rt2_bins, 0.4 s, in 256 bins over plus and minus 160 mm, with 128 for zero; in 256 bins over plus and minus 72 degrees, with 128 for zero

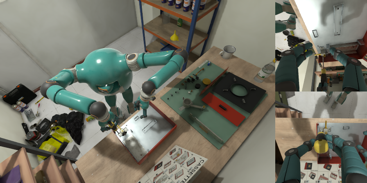R 498 24 204, -6 -2 -100, -56 83 2, 23, tips 0 -22 145, 12 17 145, -12 19 146. L 428 192 142, 11 -35 -93, 96 27 1, 46, tips 0 32 145, 12 -31 147, -12 -31 146. Base. Camera 820 223 972, -56 -1 -83, 17 98 -13

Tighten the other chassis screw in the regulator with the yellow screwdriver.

0 129 128 129 128 128 211 240 128 135 121 128 122 124 128 122 124 128 128 128 128 128 128 163 128 128 128 128 128 128 128 128 128 128 128 128
